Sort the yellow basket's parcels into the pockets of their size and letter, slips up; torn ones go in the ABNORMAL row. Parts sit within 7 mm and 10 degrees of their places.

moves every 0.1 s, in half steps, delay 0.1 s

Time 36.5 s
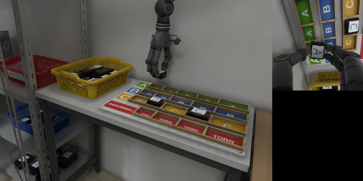C523 R532572480503600503436504423040t500468676i515531678m485531678e558426392

R566526498502470499500
R544528507500482500500e498510513
R521526512
R504512513501498497500
hold
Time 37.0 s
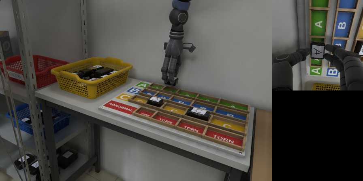C523 R545579481502600503451504413039t500468676i515531678m485531678e558428391

hold
R497496497
hold
hold
R498512501
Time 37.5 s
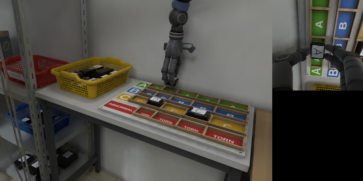C523 R545579481502600504451505413039t500468676i515531678m485531678e558428391

R498524501498500501500
R498530501
R499526503
R496522499
R497516499t500505499i500495499m500495499e497526499
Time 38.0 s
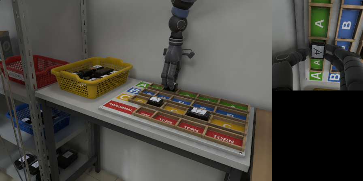C523 R545586482502600503451503413040t500468676i515531678m485531678e557432394

R497510499t500502500i500498500m500498500e498526494
Rt500499500i500501500m500501500e499518496
Rt500498500i500502500m500502500
Rt500497500i500504500m500504500
hold
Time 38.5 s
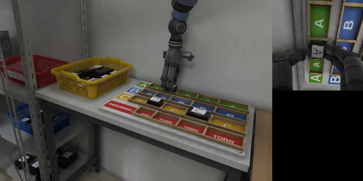C523 R545589482502600503451504413043t500466677i515532678m485532678e557436393

Rm500502500
R498494501t500499500
R497480499
R493462498t500497500i500502500m500502500
R477446495500506500500
R460442494500516500500e504476486
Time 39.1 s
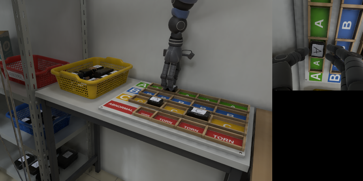C523 R545585481502600503451504413049t500464677i515535678m485535678e557434392

R444452503499526503500e501486502
R435466520499534503500e496500522
R432476532499538503500e494510533
R433478534501538502500e494506533
R432476532501538502500
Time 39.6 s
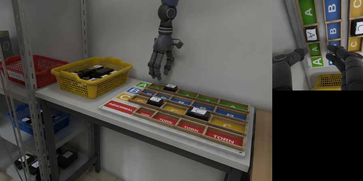C523 R532575484501600503432503427052t500462677i515537678m485537678e557431393

R432476532501538504500
R432476532501538504500
R432478532501538502500
R432482530501538502500
R432486532503538503500e489510537
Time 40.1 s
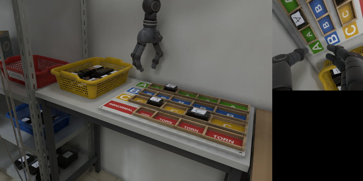C523 R515569493500600504411502455052t500462677i515537678m485537678e555433402

R434490531503538503500
R434492531505538503500
R434498529504538501500
R434500529506538500500
R432500530506536500500
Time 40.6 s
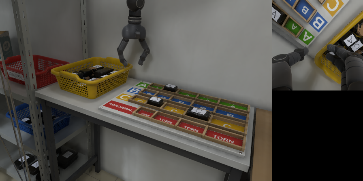C523 R498568501500600507401501488052t500462677i515537678m485537678e552437412

R432498530506536500500e482522541
R432500530506538500500e479520546
R432500532506538500500e477522547
R434500531506538500500e472524551
R434498531506538498500
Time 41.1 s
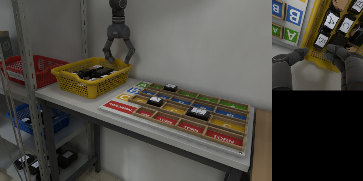C523 R481568509503599512403500522052t500462677i515537678m485537678e546443425

R437500526506534498500
R445500524506530498500
R459498517504522499500
R472498511503514497500
R483498505502508499500
